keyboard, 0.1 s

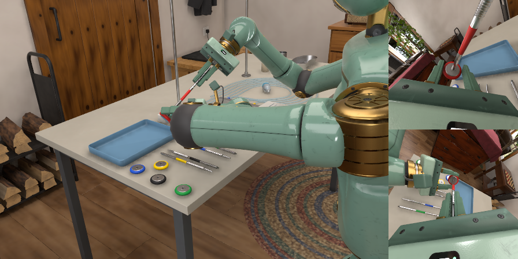R -4 312 1005, -68 58 -44, -71 -67 22, 7. L -95 391 944, -95 7 29, 25 74 62, 44. Camera 536, -2 42 91, 100 5 0

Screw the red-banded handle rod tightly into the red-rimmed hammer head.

R> k8 e7 l5 x7 L> x10
